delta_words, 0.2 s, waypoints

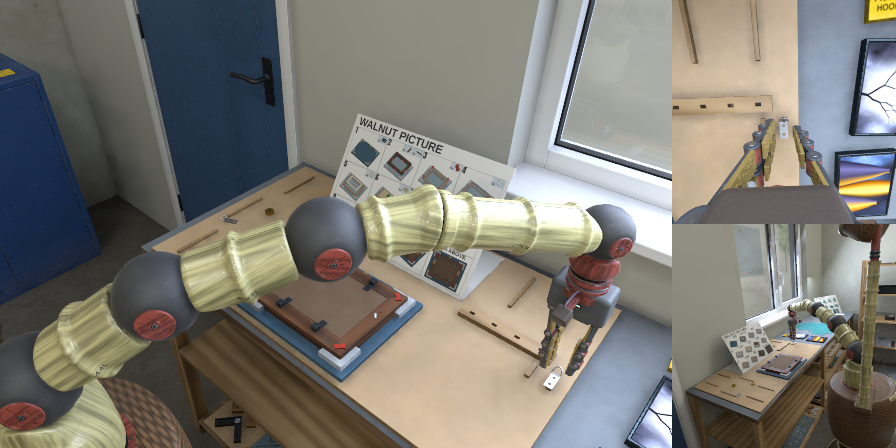R 384 743 622, 0 100 0, 74 0 -67, 28. Camera 1597, -1 58 81, 100 2 0

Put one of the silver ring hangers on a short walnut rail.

R down 18 tipaway 0
